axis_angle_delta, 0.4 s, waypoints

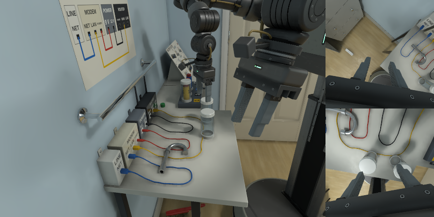R 434 -133 182, 0 0 -100, 3 -100 0, 80. L 516 301 312, 32 3 -95, 9 -100 0, 46. Camera 718 599 528, -13 -88 -45, -98 19 -10

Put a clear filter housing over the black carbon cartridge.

right position: 0.1 4.1 -2.9; rotation: 0.01 -0.02 1.00 21.7
left position: 0.0 0.0 0.0
